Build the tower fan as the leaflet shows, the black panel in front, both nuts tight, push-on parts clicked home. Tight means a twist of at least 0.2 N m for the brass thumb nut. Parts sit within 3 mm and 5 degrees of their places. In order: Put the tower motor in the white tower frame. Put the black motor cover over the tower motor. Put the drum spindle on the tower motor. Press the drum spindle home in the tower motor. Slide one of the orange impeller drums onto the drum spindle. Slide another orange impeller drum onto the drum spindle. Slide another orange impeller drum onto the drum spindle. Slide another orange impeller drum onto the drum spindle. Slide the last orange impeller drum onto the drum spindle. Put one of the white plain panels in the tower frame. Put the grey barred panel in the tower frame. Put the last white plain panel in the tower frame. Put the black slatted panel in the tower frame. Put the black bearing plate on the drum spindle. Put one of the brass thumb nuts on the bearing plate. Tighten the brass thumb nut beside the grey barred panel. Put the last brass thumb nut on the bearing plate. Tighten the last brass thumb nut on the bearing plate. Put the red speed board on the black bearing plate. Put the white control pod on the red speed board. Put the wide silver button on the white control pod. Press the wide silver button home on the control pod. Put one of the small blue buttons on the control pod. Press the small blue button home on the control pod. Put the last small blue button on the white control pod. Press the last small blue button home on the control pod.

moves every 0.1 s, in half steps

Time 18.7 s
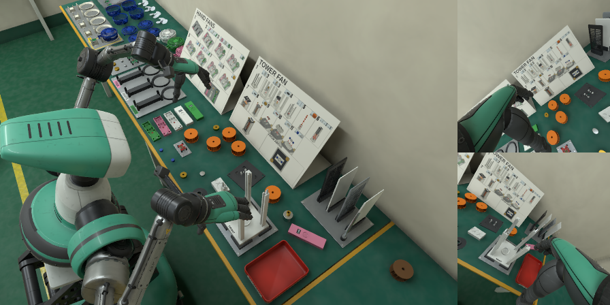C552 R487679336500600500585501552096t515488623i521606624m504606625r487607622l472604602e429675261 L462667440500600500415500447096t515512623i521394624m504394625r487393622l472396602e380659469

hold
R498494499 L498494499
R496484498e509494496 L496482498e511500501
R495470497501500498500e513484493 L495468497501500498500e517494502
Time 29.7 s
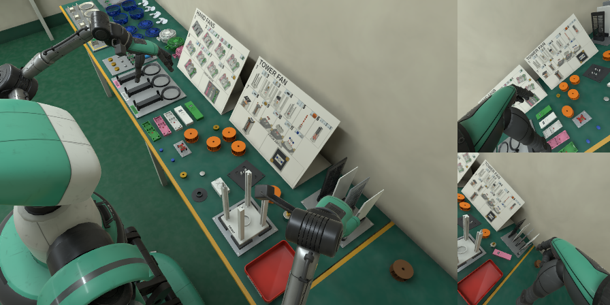C552 R541654314500600500567500575072t515488623i515606624m506543575r490540566l478539560e492651234 L432663457500600500412500452096t515512623i521394624m504394625r487393622l472396602e332648433

B514437516
B513442514
B512448513
B510456511
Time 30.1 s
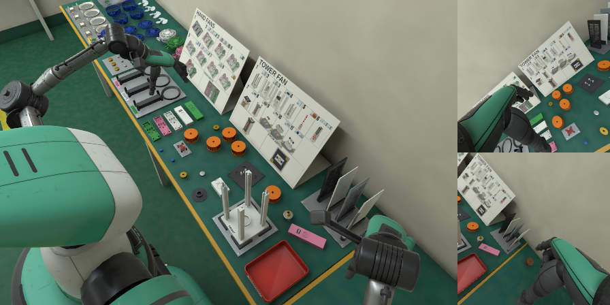C552 R561654305499600500563500577072t515488623i515606624m506543575r490540566l478539560e516651222 L445663443500600500414500448096t515512623i521394624m504394625r487393622l472396602e347648414

B508464509
B506473507
B504483504
hold
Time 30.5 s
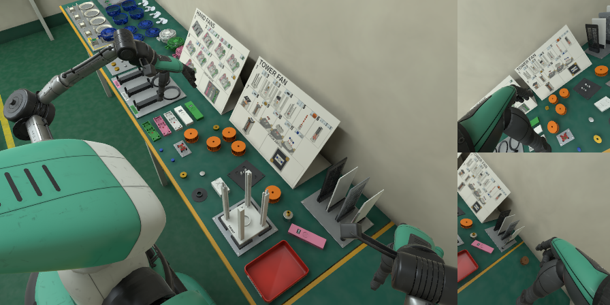C552 R569654301499600500562500578072t515488623i515606624m506543575r490540566l478539560e527651217 L452663437499600500415500447096t515512623i521394624m504394625r487393622l472396602e355648405

hold
hold
hold
hold
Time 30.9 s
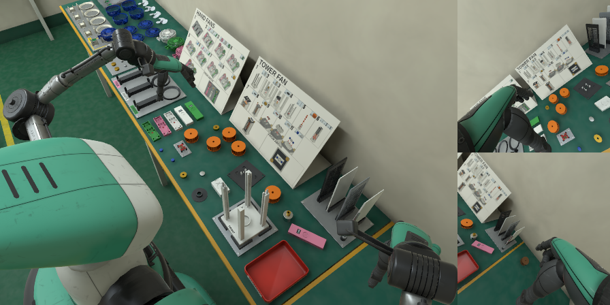C552 R568653302500600500562500578072t515488623i515606624m506543575r490540566l478539560e527651217 L450663438500600500415500447096t515512623i521394624m504394625r487393622l472396602e355648405

hold
hold
hold
L499500502
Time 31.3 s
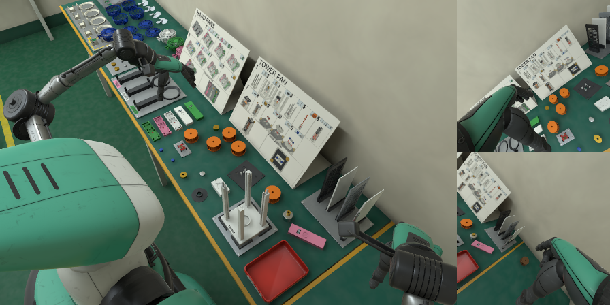C552 R568653301500600500562500578072t515488623i515606624m506543575r490540566l478539560e527651216 L451663438500600500415500447096t515512623i521394624m504394625r487393622l472396602e355648405

hold
R500504503500498500500t500503501i500497501
R493518518501486498500t500509502i500492502
R486534535501474498500t500511501i500489501
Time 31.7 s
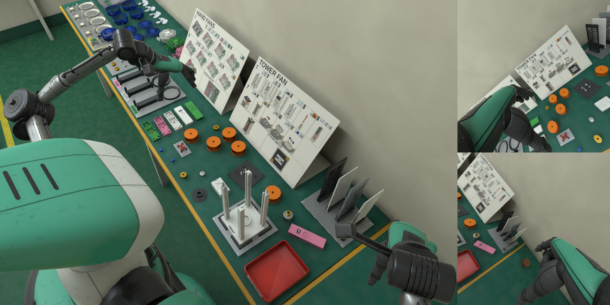C552 R567656304500600500556500583062t515494625i515599625m506543575r490540566l478539560e527651217 L451663438500600500415500447096t515512623i521394624m504394625r487393622l472396602e355648405

R482542543500468497500t500512500i500487500
R481544547501466496500t500510500i500489500
R482544545503464497500t500511500i500488500
R484544544503464497500t500513500i500488500
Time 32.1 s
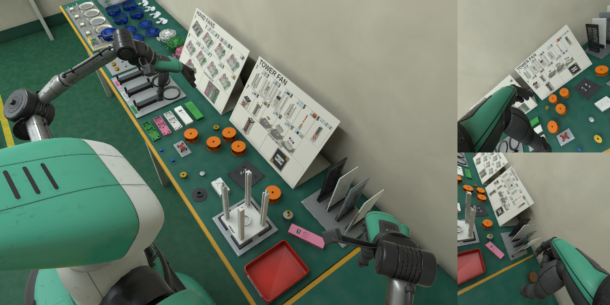C552 R563666314502600501533498594040t515508625i515583625m506543575r490540566l478539560e529654219 L451663438500600500415500447096t515512623i521394624m504394625r487393622l472396602e355648405

R482542543503464497500t500505500i500496500m500500499l501500499
R483540541503466497500t501520497i501481497m500500497r500500498l501500498
R483540541501466498500t500501500i500498500m499500500r500500499l501500500
R483540541501464498500t500501500i500499500m500500501
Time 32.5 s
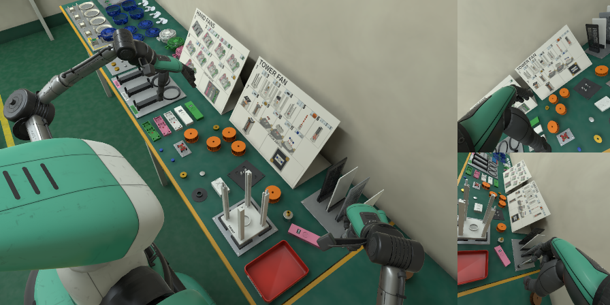C552 R560675323504600503507497600023t516520624i516572625m506543573r490540565l479539559e532660225 L451663438500600500415500447096t515512623i521394624m504394625r487393622l472396602e355648405

R483540541501464496500t499494501i499507501r500500501l500500501
R485538540501464496500
R485536540503464497500
R485538540503466497500i500501500
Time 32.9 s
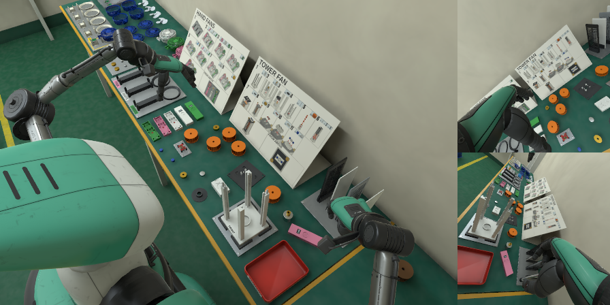C552 R556683332505600505480496598029t515516625i515577625m506543574r490540566l479539560e535666233 L451663438500600500415500447096t515512623i521394624m504394625r487393622l472396602e355648405

R486538538503466497500
R485538537501464496500
R485538537501464496500
R485538540503464497500
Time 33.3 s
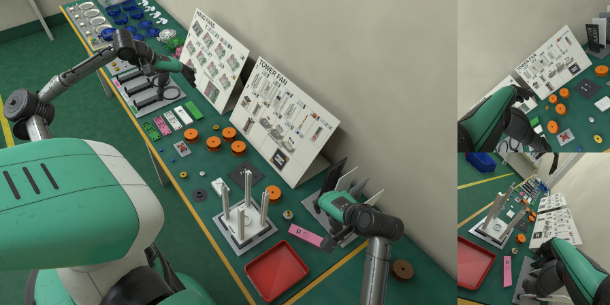C552 R553692340506600508454496589029t515516625i515577625m506543574r490540566l479539560e537671242 L451663438500600500415500447096t515512623i521394624m504394625r487393622l472396602e355648405

R485538540501466498500
R485538540500466497500e505512549
R485538540501464496500
R485538540503464497500
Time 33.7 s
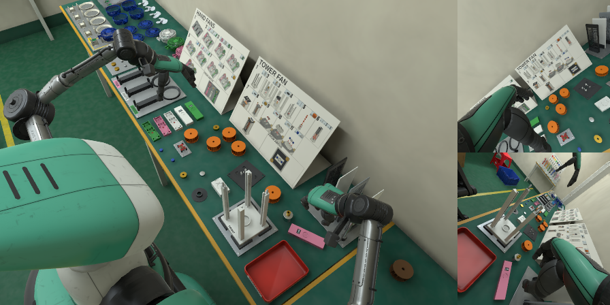C552 R550700349505599510432496573029t515516625i515577625m506543574r490540566l479539560e537675253 L451663438500600500415500447096t515512623i521394624m504394625r487393622l472396602e355648405

R485538540503464497500
R483540541501466496500
R483542541501466496500
R484542544501464496500
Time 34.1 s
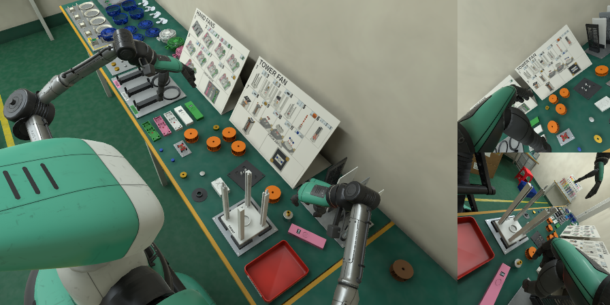C552 R546709358505599512415497553029t515516625i515577625m506543574r490540566l479539560e537678266 L451663438500600500415500447096t515512623i521394624m504394625r487393622l472396602e355648405

R484542544501464496500
R482544545501466496500
R481546547503466497500
R484548544503468497500
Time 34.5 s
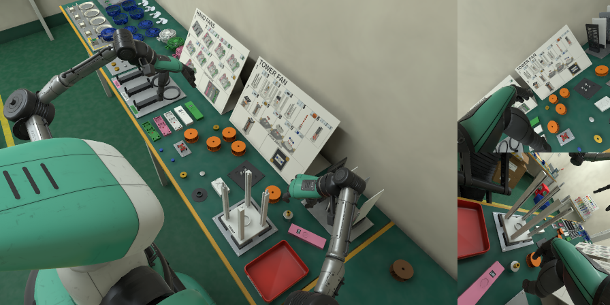C552 R542719368503599514404499529029t515516625i515577625m506543574r490540566l479539560e533679281 L451663438500600500415500447096t515512623i521394624m504394625r487393622l472396602e355648405

R488552529500478497500
R494546516500488497500
R498528506
hold
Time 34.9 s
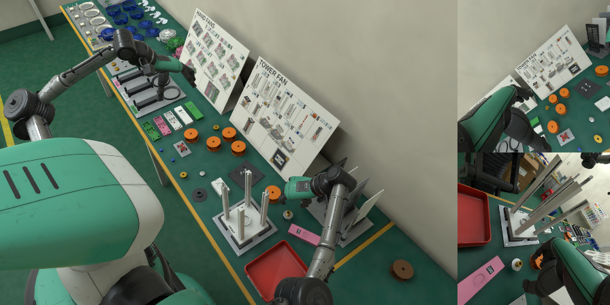C552 R541727371503599514402500520029t515516625i515577625m506543574r490540566l479539560e530680288 L451663438500600500415500447096t515512623i521394624m504394625r487393622l472396602e355648405

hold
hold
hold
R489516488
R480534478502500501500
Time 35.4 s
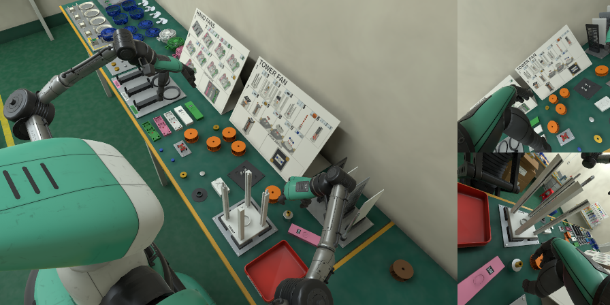C552 R540728370503599514402500521029t515516625i515577625m506543574r490540566l479539560e530681287 L451663438500600500415500447096t515512623i521394624m504394625r487393622l472396602e355648405

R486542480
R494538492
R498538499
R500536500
